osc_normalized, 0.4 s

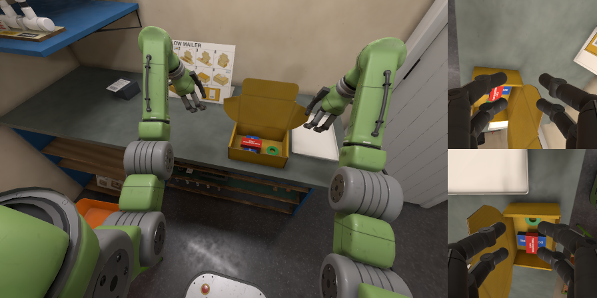R 660 -161 1026, 21 23 -95, -98 4 -20, 38, tips 18 -27 147, 18 26 146, -18 26 146, -18 -27 146. L 662 252 1028, 32 -27 -91, 93 28 25, 38, tips 18 27 146, 18 -27 146, -18 -27 146, -18 27 147. Base. Head 14 50. Camera 111 19 1457, 62 15 -77, 24 -97 0

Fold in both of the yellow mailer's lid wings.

[0.443, -0.008, 0.073, 0.061, 0.019, 0.074, 0.40, 0.000, 0.000, 0.000, 0.000, 0.000, 0.000, 0.000, 0.000, 0.000, 0.000, 0.000, 0.000, 0.295, -0.371, 0.073, 0.059, 0.070, -0.260, 0.41, 0.000, 0.000, 0.000, 0.000, 0.000, 0.000, 0.000, 0.000, 0.000, 0.000, 0.000, 0.000, 0.000, 0.000, 0.000, 0.000, 0.000]
